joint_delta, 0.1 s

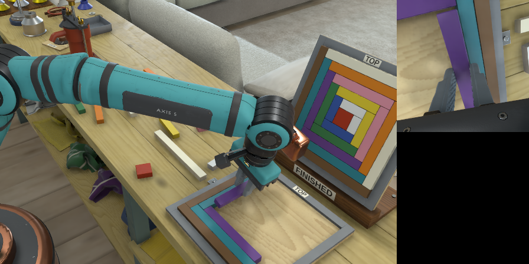R joints 39 29 70 11 92 -48, 736 -498 57, -3 27 -96, -13 95 28, 20. Base. Camera 329 -1047 719, 37 71 -60, 88 -47 -1

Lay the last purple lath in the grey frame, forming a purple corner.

R500501505500494499480 B500500500
